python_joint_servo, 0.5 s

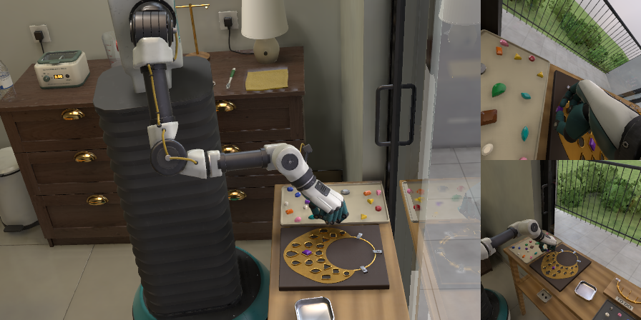R joints -7 31 94 8 -57 39, 407 -453 34, -1 0 -100, 87 -49 -1, 2, tips 18 34 106, 18 58 108, 6 44 66, -10 40 59, -21 40 53. Torso joints 444. Base. Camera 147 -1714 1086, 3 84 -54, 99 -10 -10
arm.servo_j([-0.117, 0.537, 1.645, 0.143, -0.991, 0.678])
arm.gripper.move(0.002)
arm.move_thumb(0.018, 0.034, 0.106)
arm.move_index(0.018, 0.058, 0.108)
arm.move_middle(0.006, 0.044, 0.066)
arm.move_ring(-0.010, 0.040, 0.059)
arm.move_little(-0.021, 0.040, 0.053)
torso.move(0.444)
base.move(0.000, 0.000, 0.000)

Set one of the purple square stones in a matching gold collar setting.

arm.servo_j([-0.113, 0.702, 1.522, 0.558, -0.790, 0.236])
arm.gripper.move(0.000)
arm.move_thumb(0.019, 0.038, 0.104)
arm.move_index(0.019, 0.054, 0.106)
arm.move_middle(0.006, 0.044, 0.065)
arm.move_ring(-0.010, 0.041, 0.058)
arm.move_little(-0.021, 0.041, 0.052)
